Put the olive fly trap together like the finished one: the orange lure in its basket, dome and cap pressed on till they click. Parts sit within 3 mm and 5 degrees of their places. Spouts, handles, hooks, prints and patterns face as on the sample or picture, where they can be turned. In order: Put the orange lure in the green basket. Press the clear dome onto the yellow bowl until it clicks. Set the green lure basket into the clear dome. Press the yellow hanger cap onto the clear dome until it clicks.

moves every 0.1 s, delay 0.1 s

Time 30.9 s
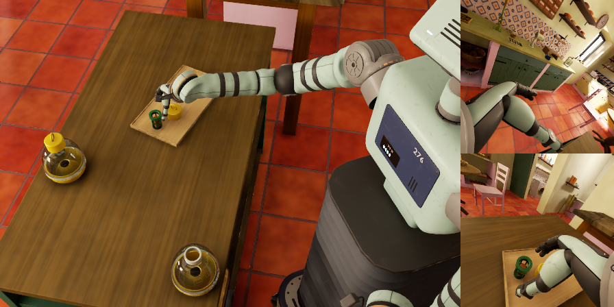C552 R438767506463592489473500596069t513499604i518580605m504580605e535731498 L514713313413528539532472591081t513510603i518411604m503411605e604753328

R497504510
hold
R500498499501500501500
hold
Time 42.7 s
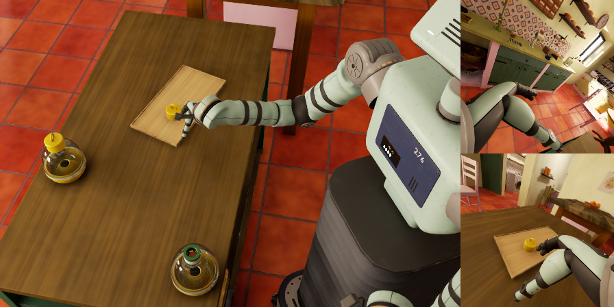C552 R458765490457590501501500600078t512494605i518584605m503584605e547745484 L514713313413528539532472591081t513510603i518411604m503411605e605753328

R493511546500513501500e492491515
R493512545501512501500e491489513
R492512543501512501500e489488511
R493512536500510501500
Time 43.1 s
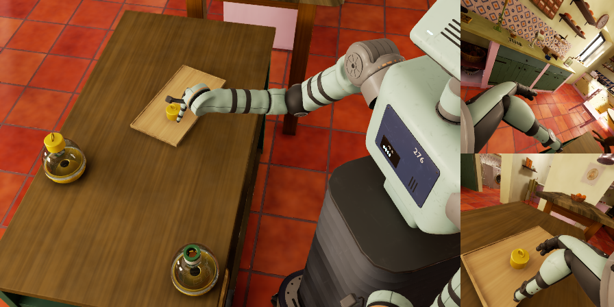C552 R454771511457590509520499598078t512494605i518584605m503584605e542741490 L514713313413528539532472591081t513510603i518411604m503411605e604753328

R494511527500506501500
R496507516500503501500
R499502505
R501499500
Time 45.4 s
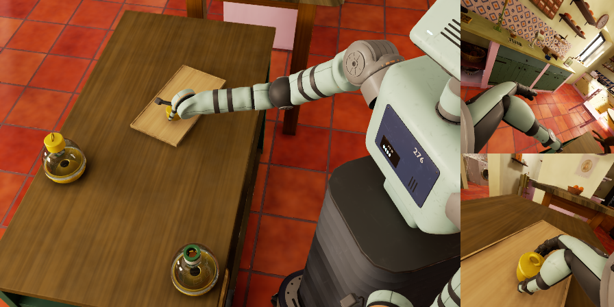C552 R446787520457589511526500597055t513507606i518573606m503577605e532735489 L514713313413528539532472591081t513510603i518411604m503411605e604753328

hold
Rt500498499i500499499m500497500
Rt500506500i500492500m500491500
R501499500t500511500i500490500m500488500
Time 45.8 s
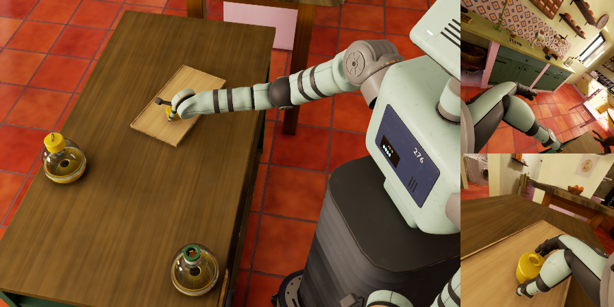C552 R446787520457589511526500597061t513502605i518575605m503576605e532735489 L514713313413528539532472591081t513510603i518411604m503411605e604753328

Rt500511500i500489500m500488500
R501497499t500510500i500490500m500495500
R502490494t500505500i500497500
R504482488500499500500t501522497i499488498m500493498
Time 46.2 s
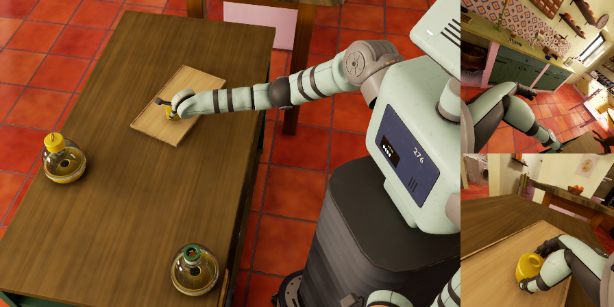C552 R446786519457589511526500597048t512508605i518568606m503568606e533735489 L514713313413528539532472591081t513510603i518411604m503411605e604753328

R505478478500493500500t503537490i499478495m500488497e513507504
R507477469501486500500t504542486i499474493m501486496e518509507
R508477463501483500500t504542484i499471491m501483495e519510505
R508479461500482500500t504541484i499470491m501481495
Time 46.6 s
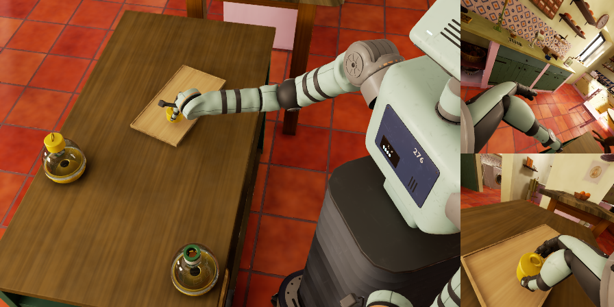C552 R448777509456589506512499599042t513512604i518567605m503567605e538738490 L514713313413528539532472591081t513510603i518411604m503411605e604753328

R508481459499481500500t504539485i499471491
R507481458499481500500t503536488i500474493m500483496
R508482458500481500500t503531491i500478495m500486497e509503502
R508484457500481500500t502526493i500482496m501489497e507501503
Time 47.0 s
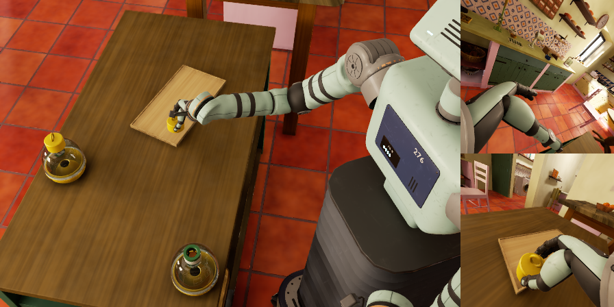C552 R452769488456589492480499598041t513512605i518566605m503566606e546742491 L514713313413528539532472591081t513510603i518411604m503411605e604753328

R508485458500481500500t501521496i499486498m501490498e504501502
R508485458500481500500t500517497i499488498m501492498e502501501
R508485457499481500500t500516497i499489498e500500499
R508485457499481500500t501519497e497499498
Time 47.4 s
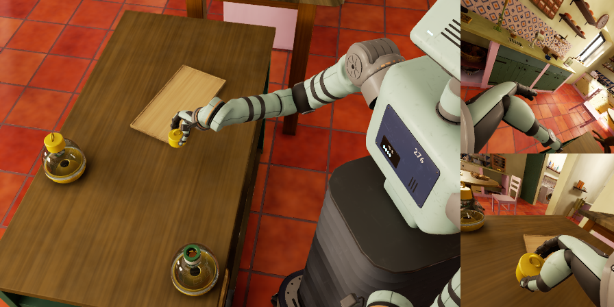C552 R455763471459589481457499590044t513510604i518566605m503566606e547743492 L514713313413528539532472591081t513510603i518411604m503411605e604754328

R508486457500481500500t501526495i500484497m500490498e495499498
R507486457500481500500t503536490i500478495m500487496e493498497
R507486456499481500500t503540487i499475493m500485495e491497496
R508487456499481499500e490497495
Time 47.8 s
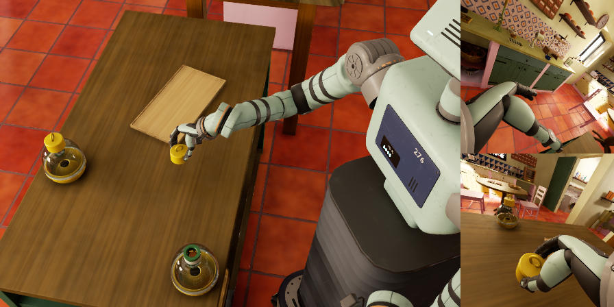C552 R458757452466589471433499574043t513510604i518565605m503566605e546742490 L514713313413528539532472591081t513510603i518411604m503411605e604753328

R508488457500481500500t503538488i499477494e488498494
R507488457500481500500t503536489m501486496e487497493
R507488457499482500500t502533491i500480495m501487497e486496491
R508488456499482500500t502529493i499482496m501489497
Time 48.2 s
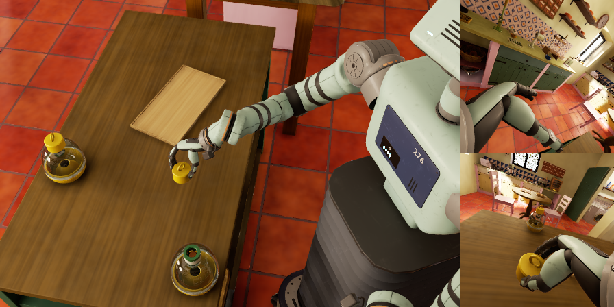C552 R461753432476590463415499553042t513511604i518565605m503565605e541741487 L514713313413528539532472591081t513510603i518411604m503411605e604754328

R508489456499481500500t501526495i499485497m501490498
R508489456499481500500t501523496i499486498
R507490456500481500500t501522496i499487498m500491498
R507491456500481500500i499488498e481492485
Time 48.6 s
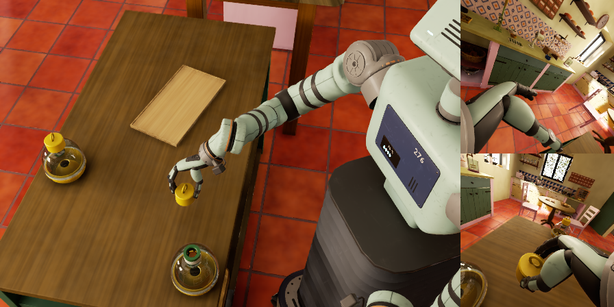C552 R465749412488589457404499527043t512510605i518565605m504565605e534740482 L514713313413528539532472591081t513510603i518411604m503411605e604753328

R508492456499482500500t502525495i499486497e482491484
R508493456499482500500t502530493i499482496m501489497
R507495456499482500500t503534491i499480495m501487497
R507498458500482500500t503535490m501487496
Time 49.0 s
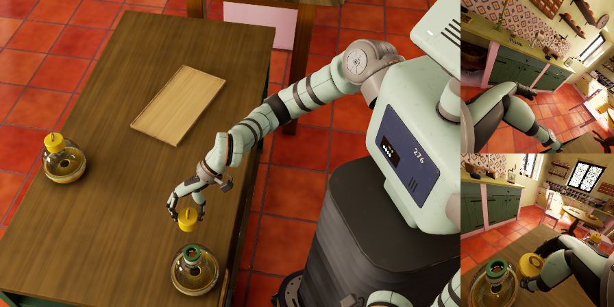C552 R469746390502590455400499495043t512510604i518565605m503565605e525736471 L514713313413528539532472591081t513510603i518411604m503411605e604753328

R507503464500485500500i499479495
R505507472499490500500t503533491i499480495
R503506485499495500500
R501503496t502530493i500482496m500488497
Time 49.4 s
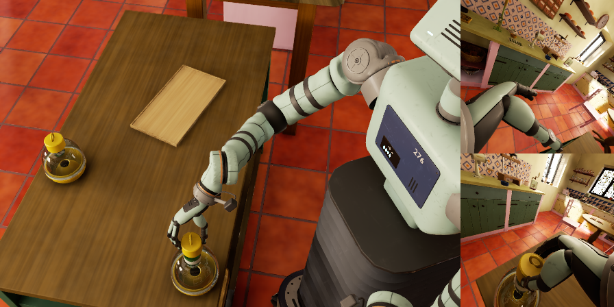C552 R471749377509590456402500479042t513510604i517565605m503565605e522734465 L514714313413528539532472591081t513510603i518411604m503411605e604753328

Rt502529493i500483496m500489497
R501499501t502528494i500484497
Rt502527495m501489498
Rt502526495i499484497
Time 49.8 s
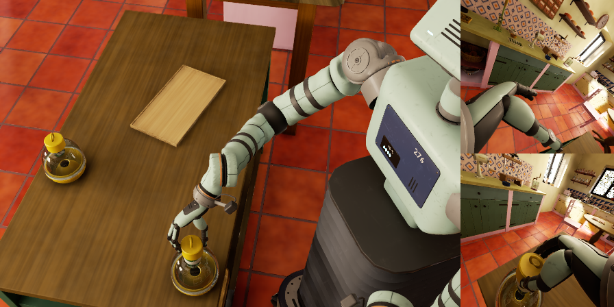C552 R471749377509589456402500479044t513509605i518566605m503566605e522734465 L514713313413528539532472591081t513510603i518411604m503411605e604753328

Rt502528494m501489497
Rt502531493i499482496m500488497
R501499502t502534491i499480495m500487496
Rt503536490i499479495m500486496
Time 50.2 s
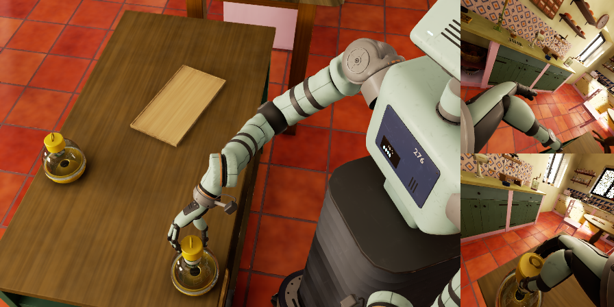C552 R471749377509589456402500479045t513509605i518566605m503566606e522734465 L514713313413528539532472591081t513510603i518411604m503411605e604753328

Rt503537490m501486496
Rt502536490
hold
Rt502535491
R500499500502499500500
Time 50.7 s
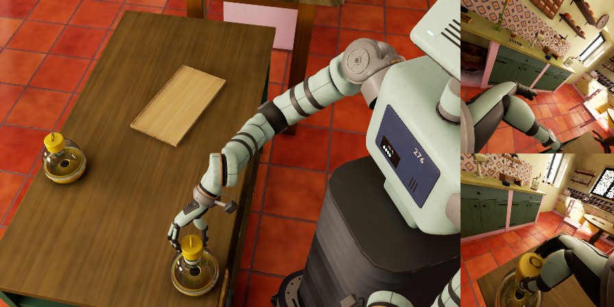C552 R471749378509589456402500479045t513509605i518566605m503566606e522734465 L514713313413528539532472591081t513510603i518411604m503411605e604753328

R499502499506498501500
R500505499507498501500t502533491i499481495m500487496
R501505500t502533492i499481496
R500504500
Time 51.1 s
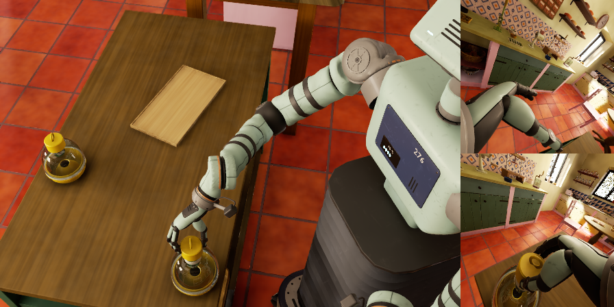C552 R470751377509592463403500477045t513509605i518566605m503566606e521733463 L514714313413528539532472591081t513510603i518411604m503411605e604753328

R499503500
R499502500
R499501500
R500501500
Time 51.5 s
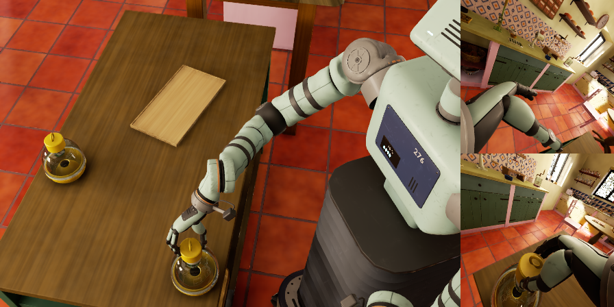C552 R470753377509592463403500477045t513509605i518566605m503566605e521734463 L514713313413528539532472591081t513510603i518411604m503411605e604753328

R501502500
R502503500
R502504501
R502506502
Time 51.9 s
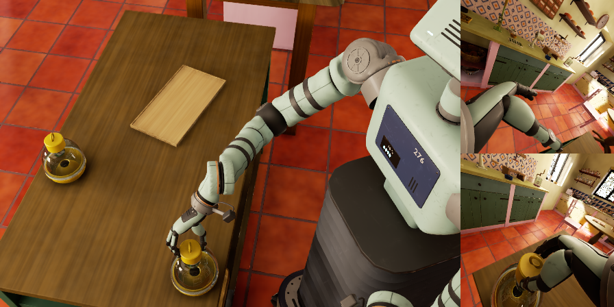C552 R470755377509592463403500477045t513509605i518566605m503566605e522734463 L514713313413528539532472591081t513510603i518411604m503411605e604753328

R502507502
R501508501
R501510500
R501511500
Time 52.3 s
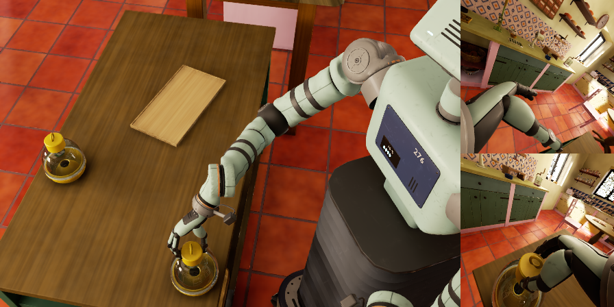C552 R470758377509592463403500477045t513509605i518566605m503566605e523735463 L514713313413528539532472591081t513510603i518411604m503411605e604753328

R501515500
R501517500t502536490i498478494m501486497
R501517500t502538489i498476494m501485497
R500517500t502541487i498474493m500484497
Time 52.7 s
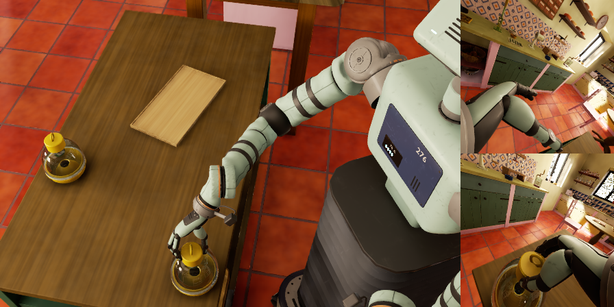C552 R470759377508592462403499476045t514509604i519566605m503566605e523735464 L515713313412528539532473591081t513510603i518411604m503411605e605753328

Rt502542486i498473492m500483496
R501513499
R501507499
R500502499
